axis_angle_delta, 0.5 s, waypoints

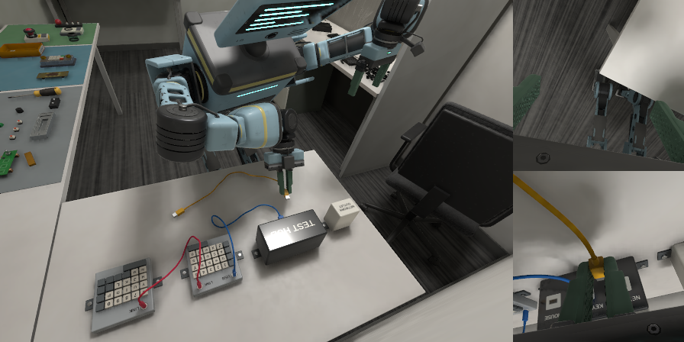R 480 -93 67, 51 -18 -84, 35 93 1, 13. L 429 216 311, 0 0 -100, 0 -100 0, 110. Base. Camera 776 -466 628, -53 44 -73, 58 81 8

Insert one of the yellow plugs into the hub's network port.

right position: 4.7 -0.1 -1.4; rotation: -0.16 -0.28 0.95 5.8; gripper: 0.0
left position: 0.0 0.0 0.0
